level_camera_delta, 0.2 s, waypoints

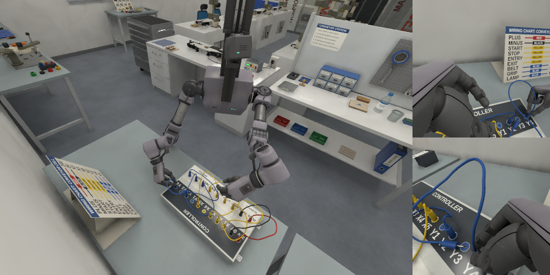R -115 849 541, 69 72 -3, -22 16 -96, 0, tips 15 37 124, 21 53 126, 5 44 63, -12 42 56, -28 40 51. L 109 652 417, -44 73 53, 67 -12 73, 11, tips 15 -28 125, 22 -65 126, 5 -44 74, -11 -40 66, -27 -38 59. Base. Camera 936, 4 68 73, 100 -6 0

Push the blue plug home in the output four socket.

R499501503501500500502t500493499i500509499m500498508r500497507l500498507 L500501501500500500499t499500500i500500500m500500500r500500500l500500500 B500500500
